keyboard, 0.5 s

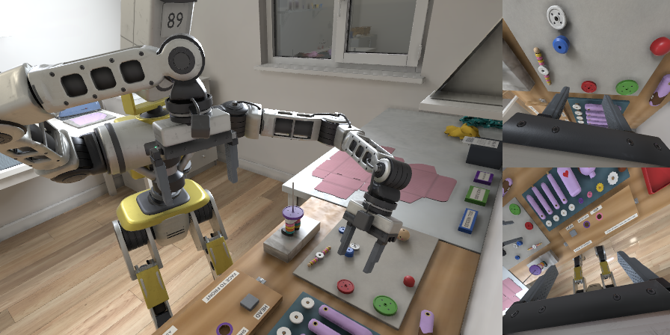R -100 263 463, 0 100 0, -85 0 -53, 110. L 208 519 544, -37 90 -25, 57 1 -82, 61. Base. Camera 1369, -3 45 89, 100 6 0

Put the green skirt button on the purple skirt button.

L> d39 f24 s73 q7
